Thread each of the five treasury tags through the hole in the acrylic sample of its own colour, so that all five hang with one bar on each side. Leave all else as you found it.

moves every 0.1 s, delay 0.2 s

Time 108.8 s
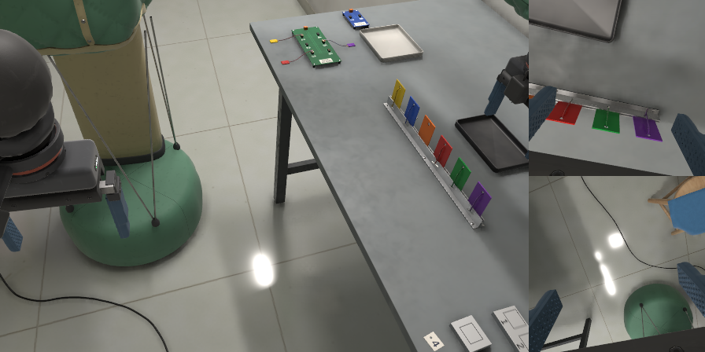C548 R441612323500600500401500484110e325580371 L608639400500600500528500404110e569570521

hold
hold
hold
hold
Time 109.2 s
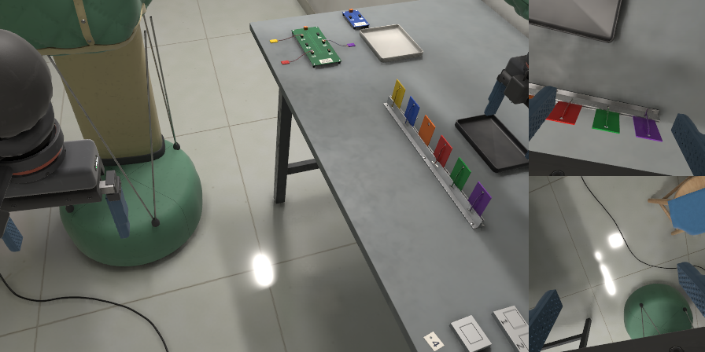C548 R441612323500600500401500484110e325580371 L608639400500600500528500404110e569570521

hold
hold
hold
hold
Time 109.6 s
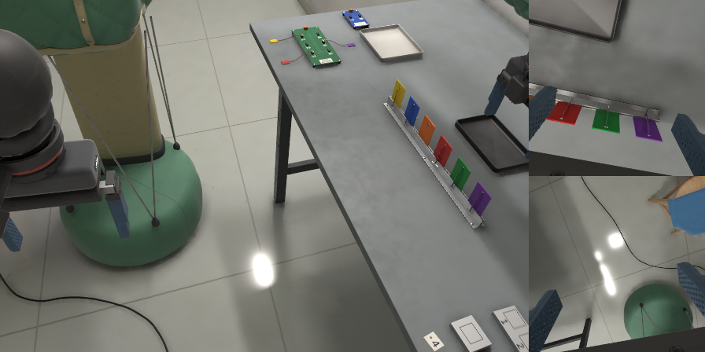C548 R441612323500600500401500484110e325580371 L608639400500600500528500404110e569570521

hold
hold
hold
hold
